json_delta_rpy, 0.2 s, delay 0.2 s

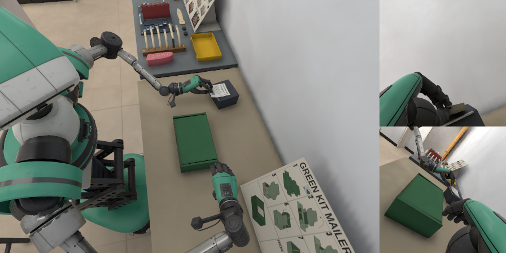R 532 -222 937, 5 34 -94, 11 93 34, 88, tips 15 -5 124, 21 98 125, 4 98 125, -13 99 121, -28 98 106. L 631 224 905, 87 -16 -47, -49 -9 -87, 0, tips 15 -41 123, 24 -51 125, 6 -54 124, -10 -41 57, -21 -41 52. Base. Camera 392 -381 1645, 12 49 -86, 98 -20 2

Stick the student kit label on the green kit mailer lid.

{"left": {"position": {"x": -8.8, "y": -2.3, "z": 26.4}, "ring": {"ring_x": 0.1, "ring_y": -1.5, "ring_z": -0.6}}}
